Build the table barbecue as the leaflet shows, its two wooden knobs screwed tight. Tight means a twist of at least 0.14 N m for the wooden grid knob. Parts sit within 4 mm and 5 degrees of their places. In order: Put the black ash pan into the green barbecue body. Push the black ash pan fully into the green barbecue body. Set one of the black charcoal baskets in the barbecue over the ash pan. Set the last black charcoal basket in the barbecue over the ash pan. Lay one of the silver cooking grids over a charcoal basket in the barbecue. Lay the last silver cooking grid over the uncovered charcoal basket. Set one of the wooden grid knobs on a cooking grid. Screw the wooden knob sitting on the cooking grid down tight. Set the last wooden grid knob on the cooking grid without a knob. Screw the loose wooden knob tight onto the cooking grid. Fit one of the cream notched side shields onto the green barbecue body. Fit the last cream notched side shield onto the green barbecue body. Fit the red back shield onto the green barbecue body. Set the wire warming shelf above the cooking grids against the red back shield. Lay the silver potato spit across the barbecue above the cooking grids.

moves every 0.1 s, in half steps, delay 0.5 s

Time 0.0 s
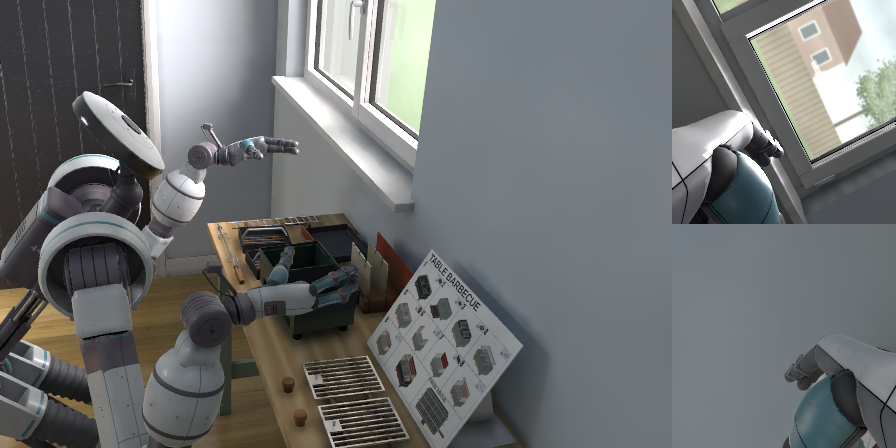C525 R504668560547483587588502453119t521486652i530630654m506630655e421788516 L470683760570485430430501429119t521513652i530370654m506370654e355791758

hold
R500498500 L500498500
R500490500e491488489 L500490500e490486507
R499480498e483474482 L500480500e482472509
R497472499e481466482 L497470499e481462510
R497466499e483460485 L497464499e482458509
R500458500e486452486 L500458500e484452508
R500450500e489446483 L500450500e488446510
R500444500e494442480 L500444500e491442515
R500444500e497442481 L500444500502500499500e493442514
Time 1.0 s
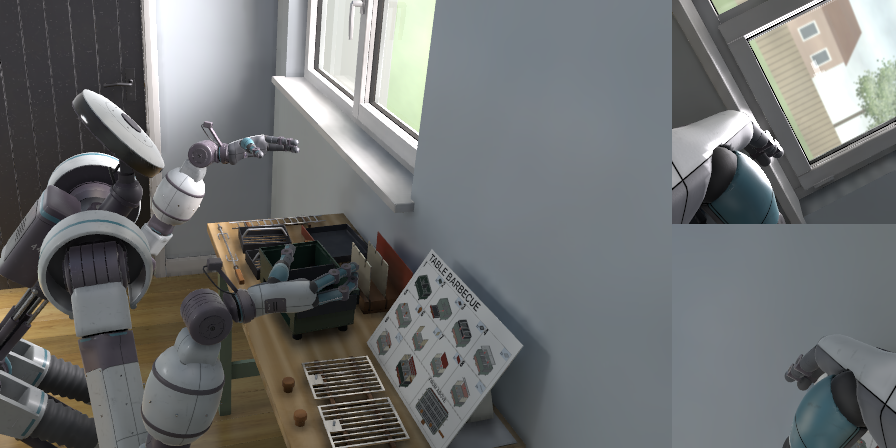C525 R504666560546483587588502453119t521486652i530630654m506630655e420786514 L470681760570485430430501429119t521513652i530370654m506370654e354788759

R500450500e497448488 L500450500e493448507
R500452500e496452493 L500452500e494450506
R499454498e494454494 L500454500e493452504
R499452498e496454493 L500452500e493452504
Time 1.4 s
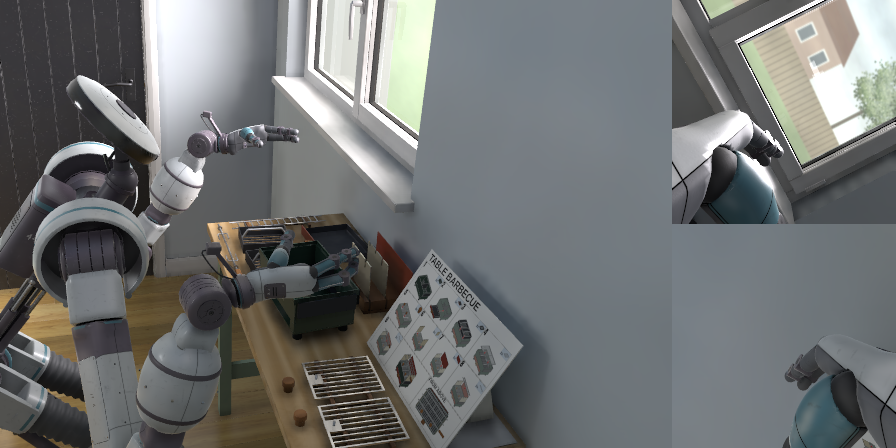C525 R504657560546482587588502453119t521486652i530630654m506630655e417776511 L469672760570485430430501429119t521513652i530370654m506370654e351778762

R500454500502500499500e497454495 L500454500e495452503
R500456500e495456496 L500456500e497454502
R500456500e497454495 L500456500e497454502
R500454500e498454497 L498454501e496454501
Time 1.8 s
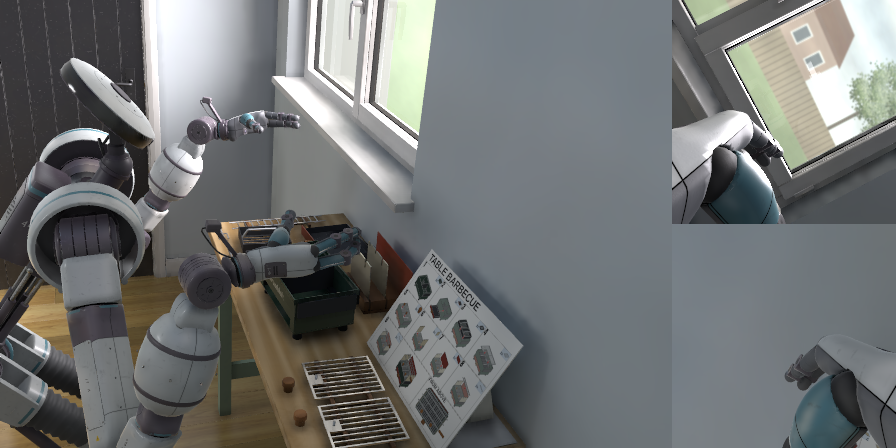C525 R504648560546482587588502453119t521486652i530630654m506630655e417764508 L469662759570485430430502429119t521513652i530370654m506370654e350766764

R498452501499500498500e498452497 L497452499e496452501
R497452499e498452497 L499452498e497452502
R499454498e498454497 L500452500e496452501
R500454500e499452498 L500452500499500498500e496452501
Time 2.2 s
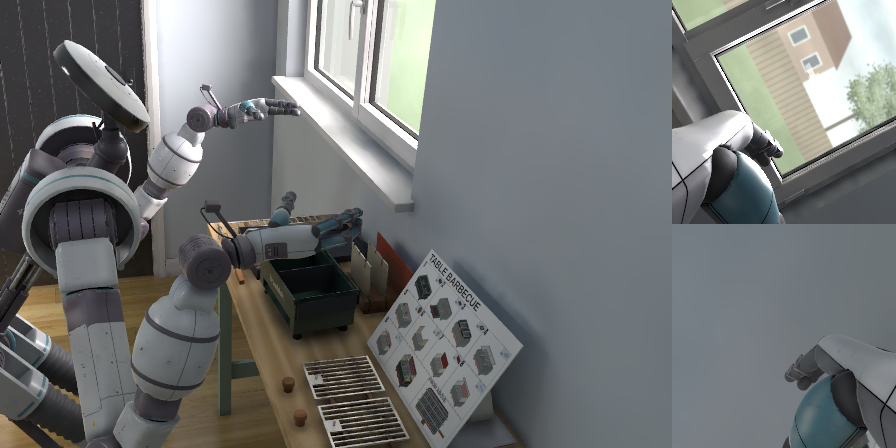C525 R503638560546482587588502453119t521486652i530630654m506630655e416754507 L469652759570485430430502429119t521513652i530370654m506370654e349756765

R500456500e496454501 L500454500e493454497
R498454501e496454501 L497454499e495452496
R497454499e494454502 L497454499e495452496
R497454499e494454502 L500454500e495452496
